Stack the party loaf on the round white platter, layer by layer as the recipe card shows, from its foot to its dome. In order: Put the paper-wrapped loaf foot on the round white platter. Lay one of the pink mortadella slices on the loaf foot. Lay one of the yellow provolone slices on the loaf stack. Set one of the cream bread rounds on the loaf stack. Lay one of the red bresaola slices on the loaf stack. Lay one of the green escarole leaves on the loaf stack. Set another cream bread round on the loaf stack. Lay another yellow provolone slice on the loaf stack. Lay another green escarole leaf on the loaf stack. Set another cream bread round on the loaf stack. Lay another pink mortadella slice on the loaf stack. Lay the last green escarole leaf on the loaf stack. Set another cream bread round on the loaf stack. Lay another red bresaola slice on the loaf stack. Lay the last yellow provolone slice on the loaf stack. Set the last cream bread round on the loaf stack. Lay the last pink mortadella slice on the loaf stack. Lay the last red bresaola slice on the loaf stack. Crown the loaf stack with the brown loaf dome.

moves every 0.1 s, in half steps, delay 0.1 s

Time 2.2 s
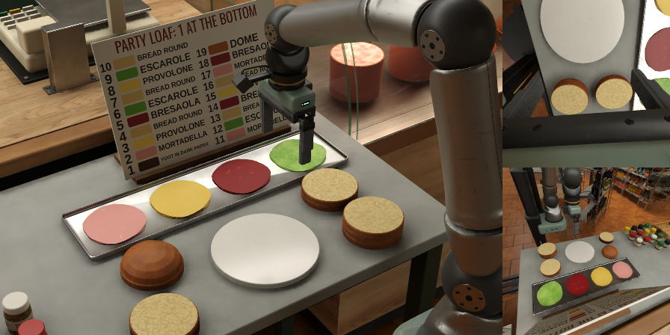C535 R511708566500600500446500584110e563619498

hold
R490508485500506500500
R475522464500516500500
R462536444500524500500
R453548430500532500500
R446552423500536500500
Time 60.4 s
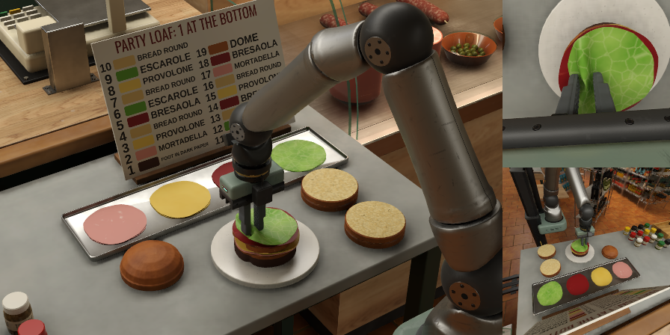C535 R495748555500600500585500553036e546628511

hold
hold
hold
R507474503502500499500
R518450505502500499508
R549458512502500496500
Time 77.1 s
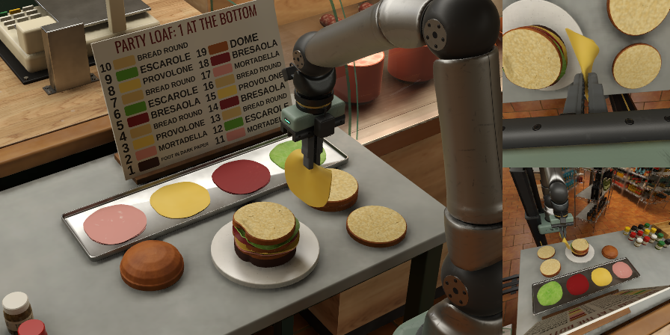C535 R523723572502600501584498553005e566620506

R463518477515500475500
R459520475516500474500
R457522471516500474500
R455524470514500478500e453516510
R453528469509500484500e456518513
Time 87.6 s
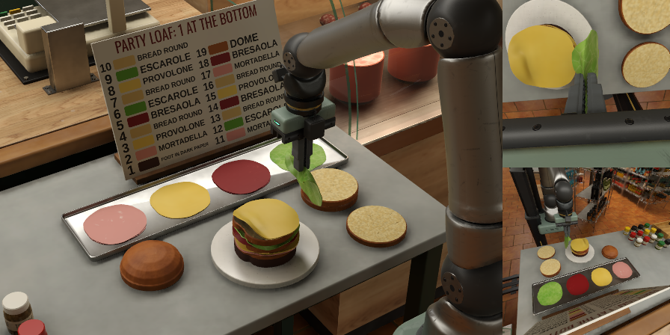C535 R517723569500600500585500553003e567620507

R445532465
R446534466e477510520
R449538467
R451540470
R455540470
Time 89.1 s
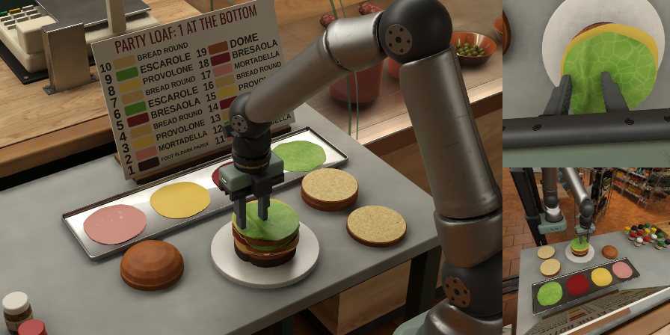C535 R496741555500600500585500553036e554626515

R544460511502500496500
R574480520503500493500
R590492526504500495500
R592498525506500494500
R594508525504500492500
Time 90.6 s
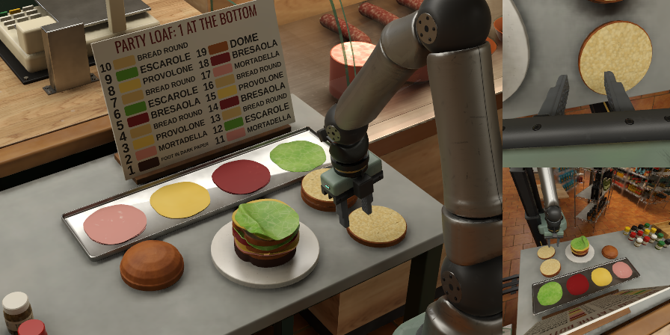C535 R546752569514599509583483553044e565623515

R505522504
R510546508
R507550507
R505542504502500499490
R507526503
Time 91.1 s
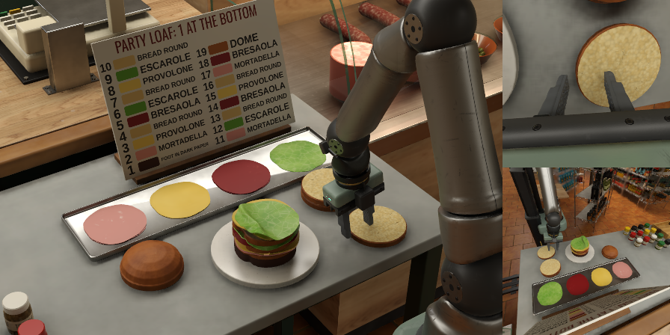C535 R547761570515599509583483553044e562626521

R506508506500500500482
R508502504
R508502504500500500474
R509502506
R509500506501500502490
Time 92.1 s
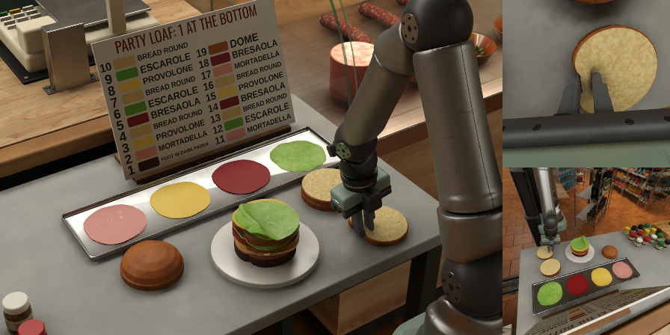C535 R551763572515598510583483553014e562627524

R500500500
R500496500
R501486502
R505476504
R509458506500500500497
R513442508500500500496
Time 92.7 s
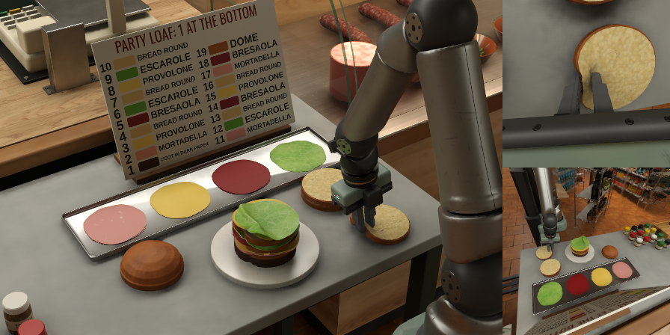C535 R552759572515598510583482553013e565625520

R517430510
R518422512
R509412510
R493410504
R459422496
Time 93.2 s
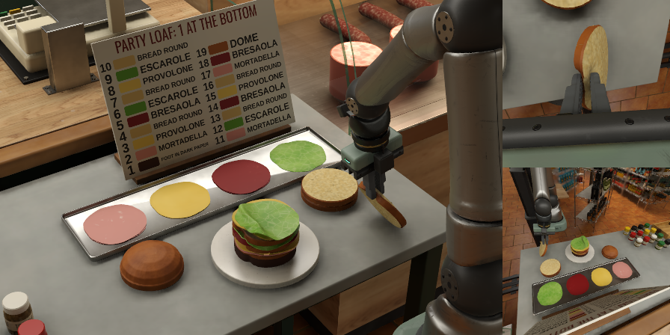C535 R555737575514598510583483552010e573619505

R426436487
R408444482
R407448481
R412456480498500501497
R420462482
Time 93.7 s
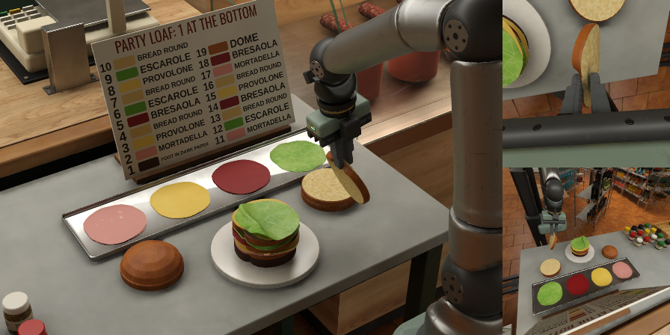C535 R533720571515598510583482552010e570618501

R429468485500500500500e489504512
R439474488
R454482493
R463490491
R481496496
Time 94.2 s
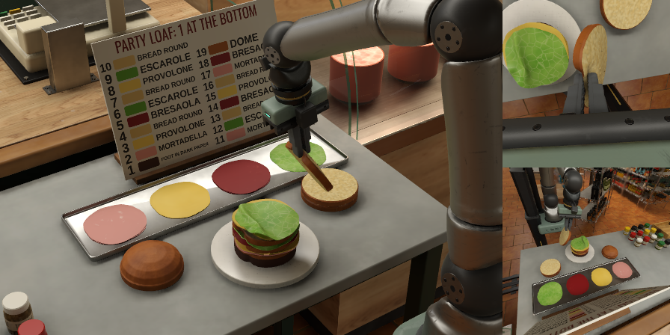C535 R517713568515598510583483552005e567619503

R494500499
hold
hold
hold
hold
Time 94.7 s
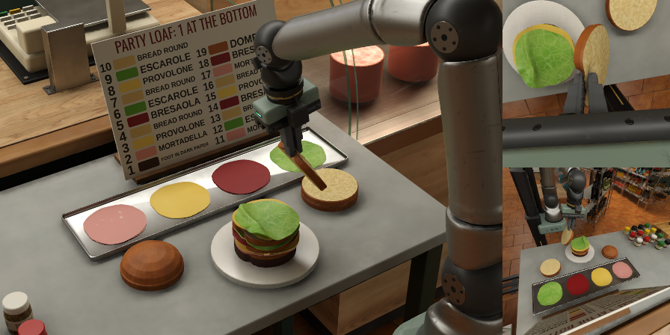C535 R515712567514598510583483552005e566619504

R490510492
R477520484
R464526479
R459528475
R457532471
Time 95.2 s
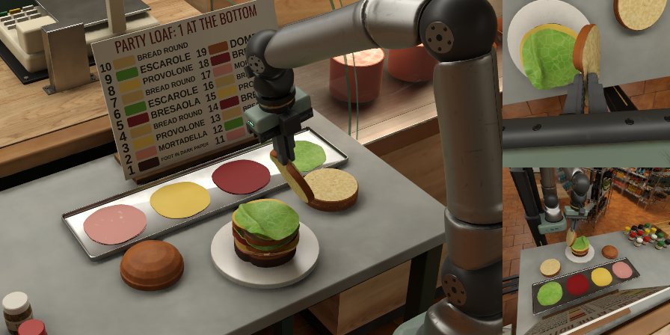C535 R509717563515598510583483552005e563621506

R457534471
R459536475
R463540477
R467544479
R470548481
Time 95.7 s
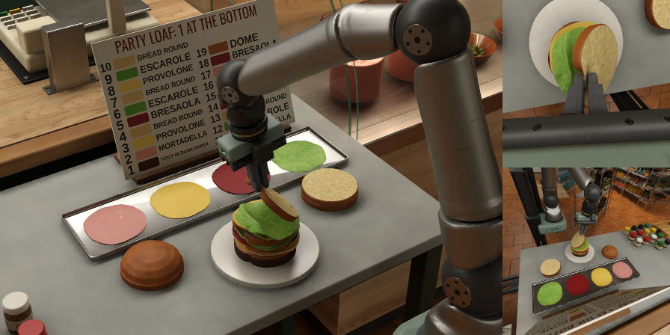C535 R498726557515598510583482552005e556623509

R477550484
R483546490
R491538494
R496528498500500500539
R499514498
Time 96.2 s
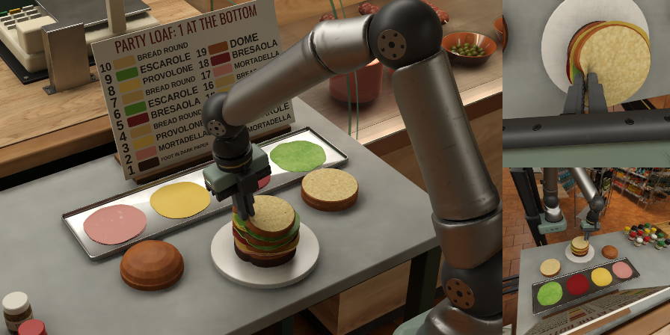C535 R493739553515598509583482552005e548627514

hold
R500500500
hold
hold
R496482498e510496500
R492464496
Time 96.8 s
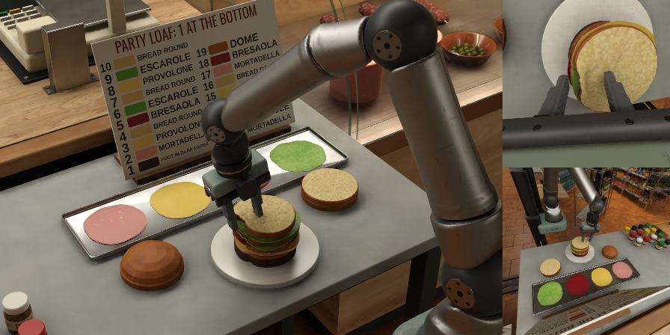C535 R492740553515598509583482552044e549627514

R487448499
R478444503498500501497
R455474519498500504500
R430512535496500505497
R418532543496500505500
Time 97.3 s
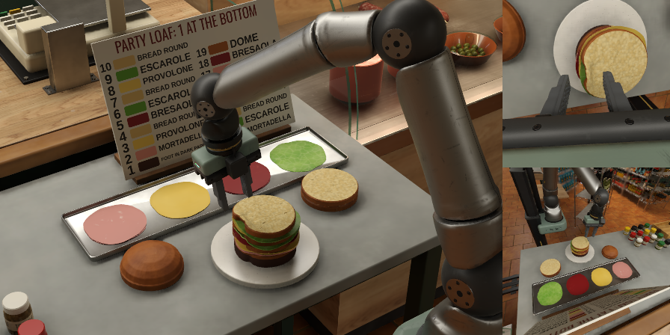C535 R486729554513599509584484553041e549627514

R418534543497500507497
R418536543497500507500e445558554
R417538544497500507500
R418538546497500507500
R418538543496498508500
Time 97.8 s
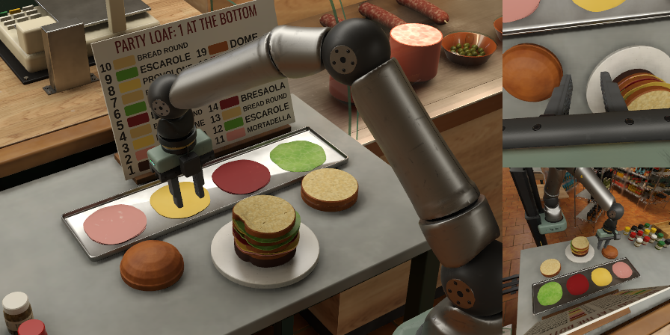C535 R464739566508600505584490553035e533642528

R418538543496500508500
R419536545497500507500
R423534543497500507500
R429532538497500507500
R445526530499500506500
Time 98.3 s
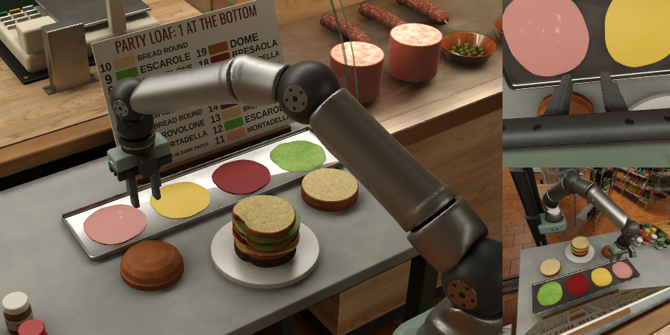C535 R439749579502600500585498553035e514671538

R463518520
R482508512
hold
hold
hold
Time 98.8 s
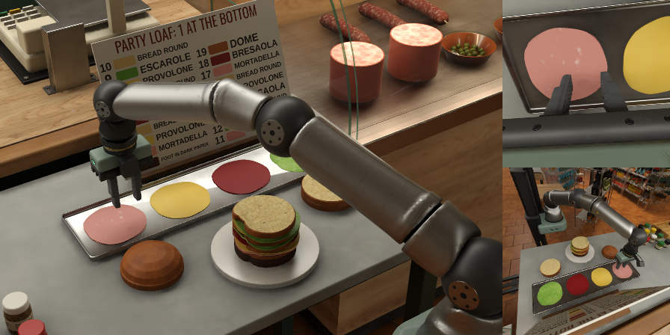C535 R433753583501600500585499553035e510680539

R500520500
R500538500
R500542500
R500536500
R500530500
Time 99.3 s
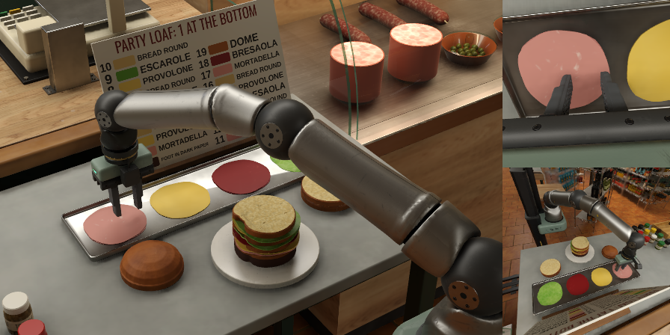C535 R433759583501600500585499553035e509682539

R500524500
R500512500
R500508500500500500497
hold
hold
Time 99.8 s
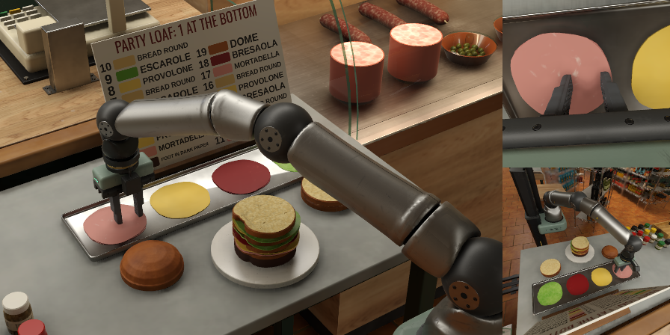C535 R433763583500600500585500553032e509684539

hold
R503508501500500500494
hold
hold
R500504500
R500500500
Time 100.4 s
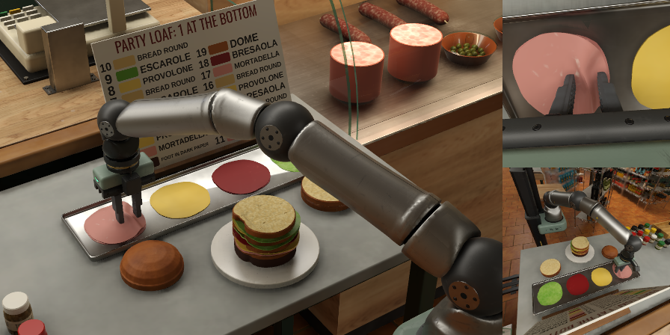C535 R433763583499600501585500553027e509683540

hold
hold
R500500500500500500490
R500500500500500500490
R500500500500500500490
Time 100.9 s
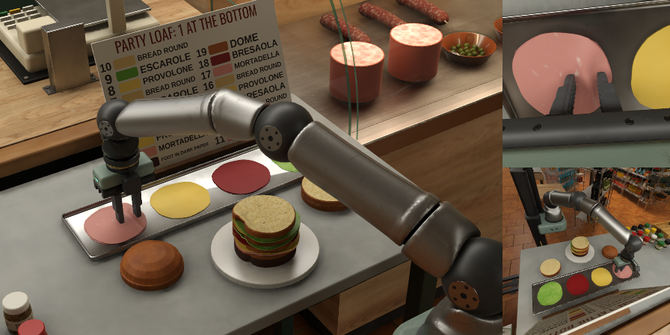C535 R433763583500600500585500553017e509683539

hold
hold
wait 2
R500496500
R500494500
hold
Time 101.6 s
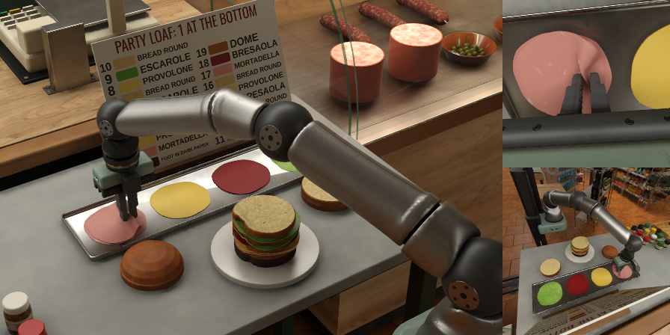C535 R433762583500600500585500553009e509683539

R500498500500500500495
R500496500500500500495
R500496500500500500495
hold
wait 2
R500500500500500500490
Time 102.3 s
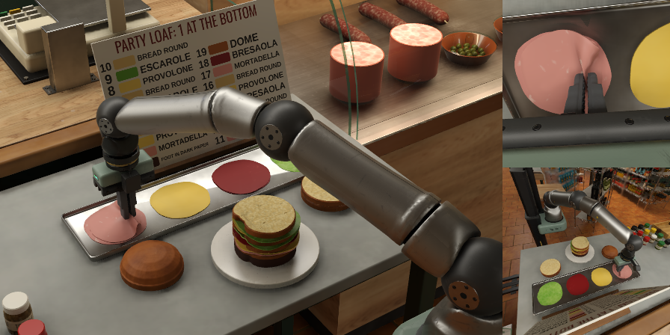C535 R433761583500600500585500553004e509683539

hold
hold
R500484500
R496464498
R490440492
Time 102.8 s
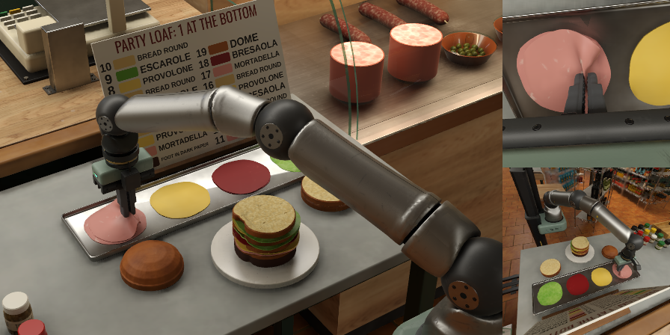C535 R432757583500600500585500553004e510681539

R485422488
R497408488
R514402488e520452494
R548418489
R581440491
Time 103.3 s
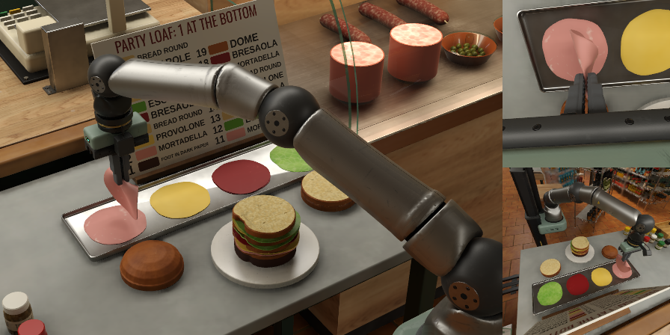C535 R435734580500600501585500553004e515668536

R599450489
R601458489
R601460492
R602460494
R601460492
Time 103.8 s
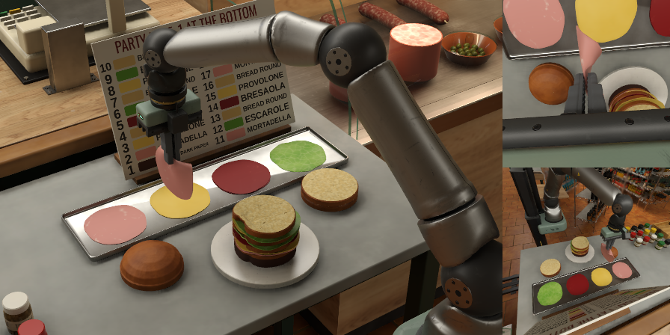C535 R460723578499600501585500553004e534645532

R603460491
R603462491e576446466
R604466493
R605476494
R607488490
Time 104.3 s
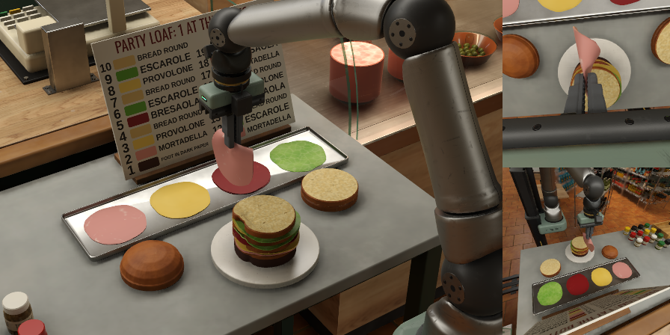C535 R492712575499600501585500553004e559626519

R605502492
R601512492
R588520494
R572524495
R554522497
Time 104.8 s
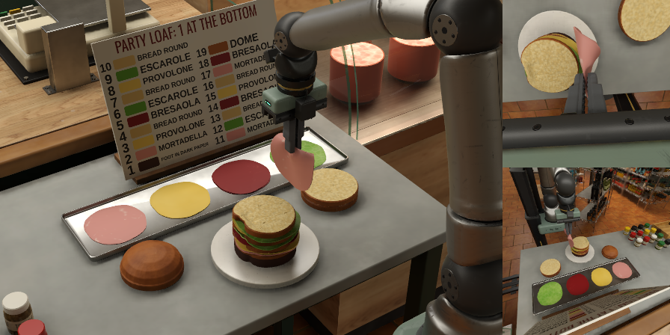C535 R516715573500600500585500553004e568620509

R538518496
R521510498
hold
hold
hold
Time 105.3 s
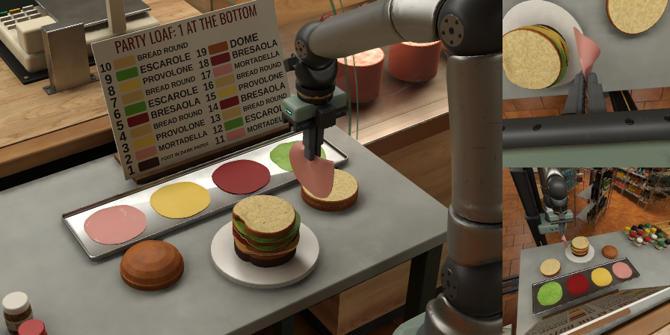C535 R523719572500600500585500553004e571619506

hold
hold
hold
R484506491506500491500
R470514481511500481500
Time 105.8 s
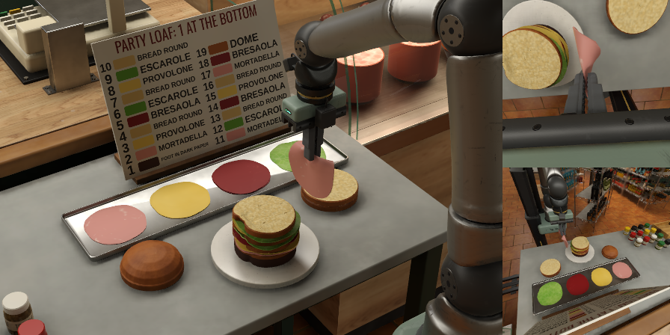C535 R523719572501600501585499553004e571619507

R462520475515500475500
R462520475516500474500
R458520473516500474500
R452522472516500477500e458516524
R451528470512500485500
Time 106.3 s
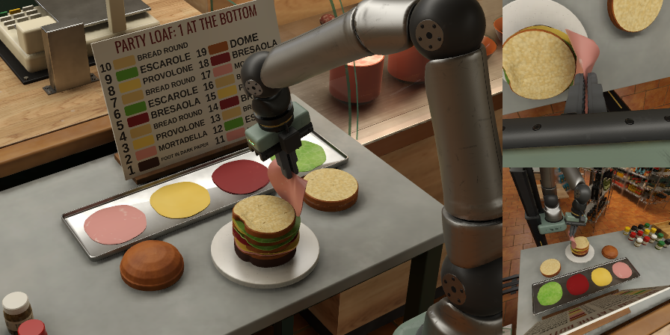C535 R512724565524596515581472551003e562622509

R454534471504500492500
R459534472
R465532477
R474526484
R482520488500500500532
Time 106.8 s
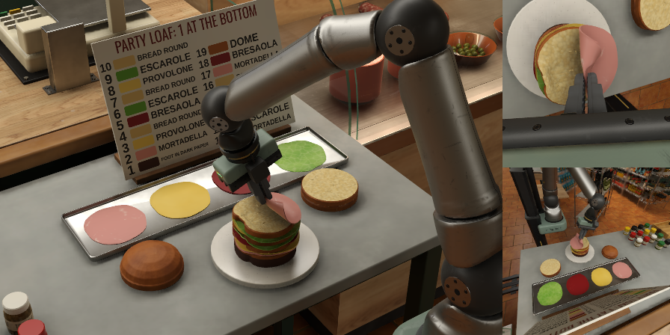C535 R500734558529594518579466550003e550627515

R487510492
R490502492
R495498496
hold
hold
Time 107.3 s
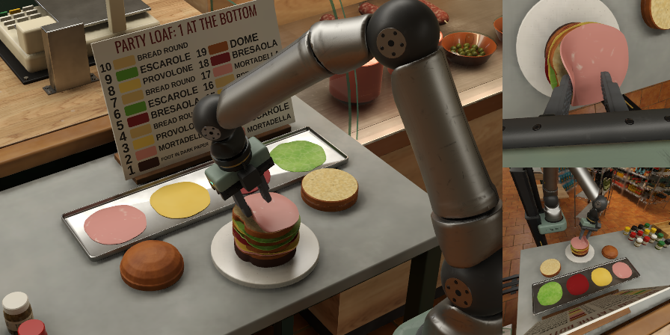C535 R498735556529594519579465550035e549628515

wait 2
R492474503498500501500
R489452512
R503462547497500507500
R515486584494500509500
R522502601492500510500
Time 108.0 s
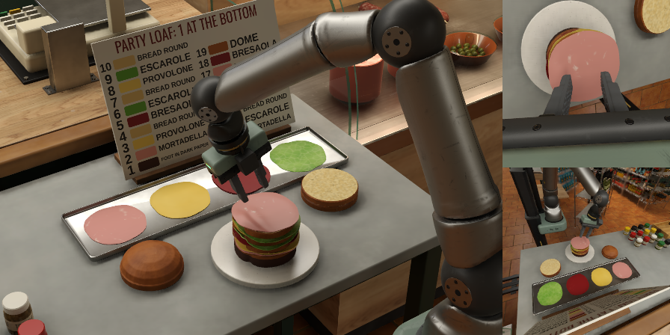C535 R497728561527595517580468550035e551627515

R522512601495500511500e514520553
R524520600495500511500
R526528599493500512500
R522534596495500511500
R523538595495500511500
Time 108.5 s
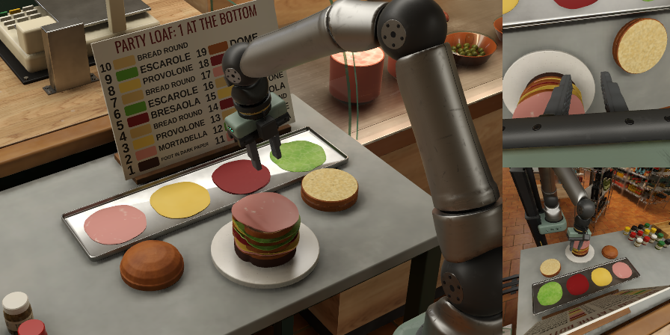C535 R503732589517598511583480552035e554633530

R522542594494500509500
R522544594495500511500
R521546592495500511500e517558571
R523546591495500511500
R521544588495500511500
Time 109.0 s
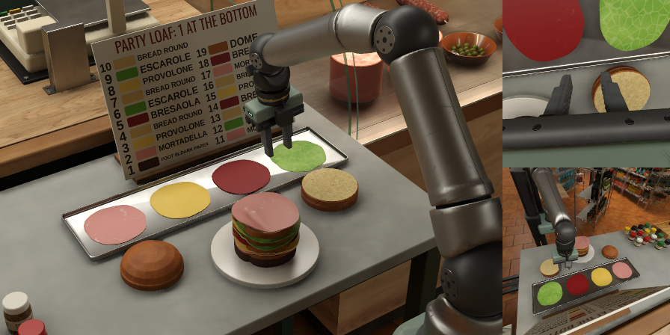C535 R510743615508600505584491553035e557646549

R518540580495500511500
R514532563497500507500
R509522542498500504500
R505510521
hold
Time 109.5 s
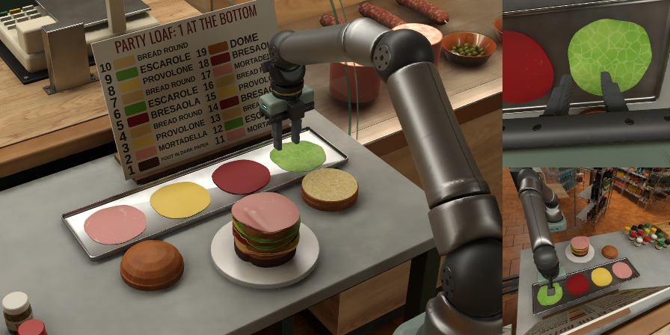C535 R514753634501600500585500553035e559663562

hold
hold
R500516500
R500534500
R497540499
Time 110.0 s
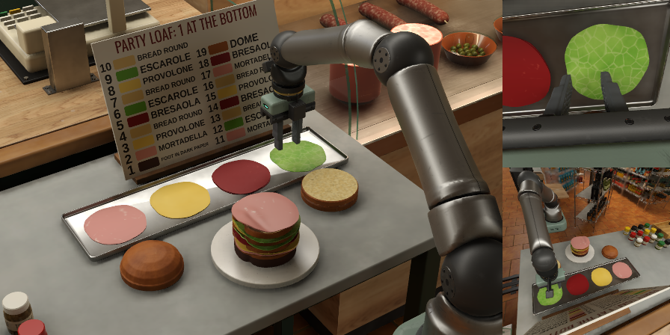C535 R515756635500600500585500553035e559665564

R499534498
R500526500
R500522500
R500512500
hold
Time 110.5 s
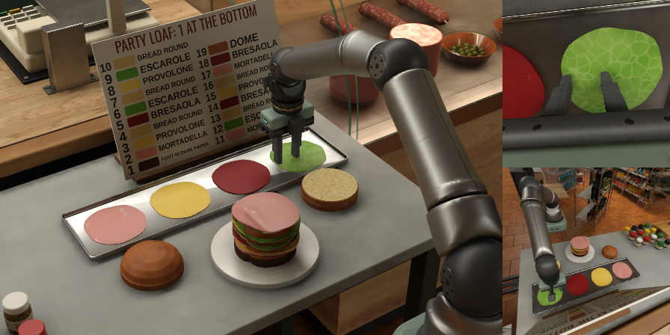C535 R514763635500600500585500553035e558668565

R500504500500500500497
hold
hold
hold
R500504500500500500494
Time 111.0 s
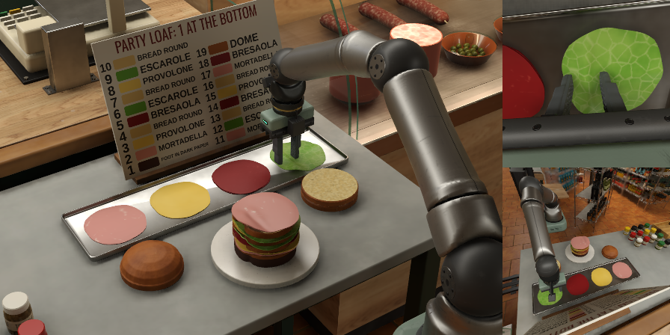C535 R514763635500600500585500553033e558668565

hold
R502504499500500500497
hold
R500504500500500500503
hold
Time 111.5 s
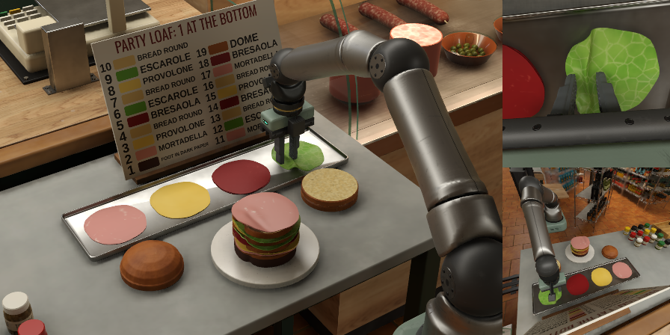C535 R514763635500600500585500553025e558668565

R500502500
hold
R500502500500500500490
R500502500500500500490
R500502500500500500490
R501502502500500500493
hold
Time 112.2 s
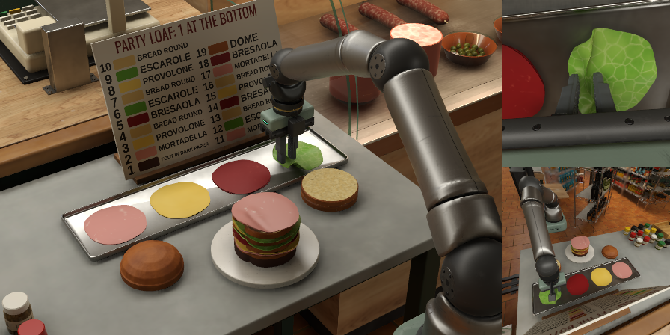C535 R514763635500600500585500553017e558668565

R500502500500500500497
hold
R500502500500500500504
hold
hold
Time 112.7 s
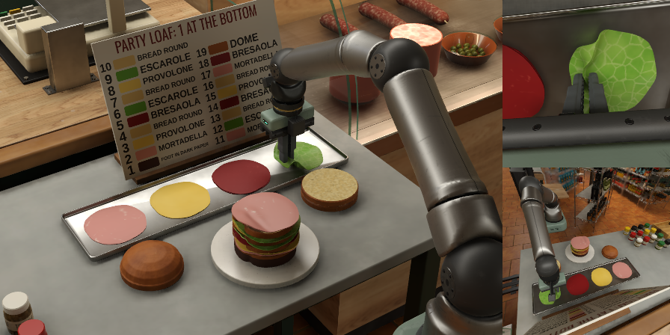C535 R514763635500600500585500553009e558668565

hold
R500498500
R500496500
R500496500
R500496500500500500495
R500496500500500500495
